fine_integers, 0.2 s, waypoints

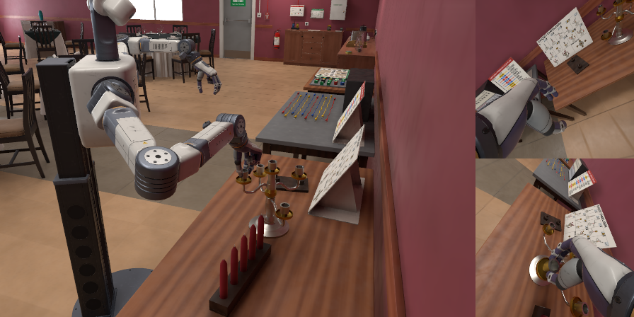R 472 -209 235, 0 -1 -100, 71 70 0, 22, tips 15 29 124, 24 66 125, 6 65 124, -10 41 58, -21 41 53. L 429 400 373, 0 0 -100, -91 42 0, 55, tips 15 -12 125, 24 -82 125, 6 -82 126, -10 -40 66, -21 -39 59. Base. Camera 223 -1291 769, 19 90 -40, 98 -20 2
47248,-20916,23521,12096,28941,-82,2158,1473,2900,12376,2401,6598,12494,621,6518,12432,-952,4087,5808,-2136,4059,5280,42904,39969,37338,-16848,26501,4,5527,1466,-1206,12473,2412,-8225,12536,636,-8241,12564,-1021,-4038,6602,-2125,-3938,5919,0,0,0

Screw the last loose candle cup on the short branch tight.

47331,-20814,23510,17806,25860,-97,694,1724,4666,11824,2230,5562,12199,613,5773,12187,-955,4132,5723,-2121,4113,5177,42926,39962,37312,-16849,26506,16,5533,1464,-1215,12475,2409,-8229,12534,633,-8244,12560,-1028,-4032,6599,-2162,-3938,5851,-4,0,-3
